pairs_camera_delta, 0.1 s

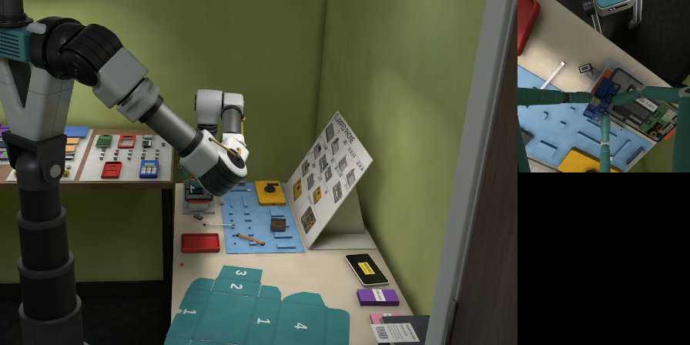R -163 73 1924, -7 92 38, -17 -39 90, 31, tips 0 -25 167, 16 12 166, -16 12 166. Base. Camera 1677, 4 -92 -39

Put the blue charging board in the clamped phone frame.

position x=-16 y=+2 z=+16 rotation rx=-0.1 ry=+3.9 rz=+1.2 grip=-15 thumb thumb_x=+0 thumb_y=+5 thumb_z=-2 index index_x=-1 index_y=-3 index_z=-1 middle middle_x=+1 middle_y=-3 middle_z=-1 | base forward=+0 left=+0 turn_left=+0.0
